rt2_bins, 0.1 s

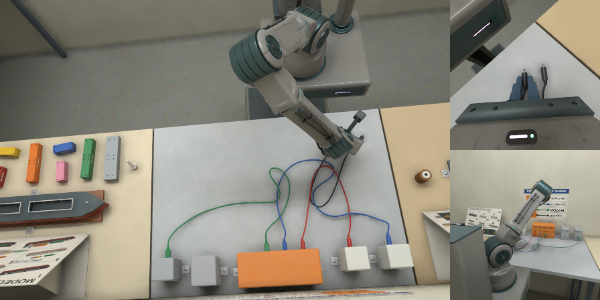R 331 122 16, -42 34 -84, 62 78 1, 11. Base. Camera 770 -170 1155, -34 -9 -94, 3 99 -10

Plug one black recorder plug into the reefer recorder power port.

0 128 128 132 128 128 127 255 128 128 128
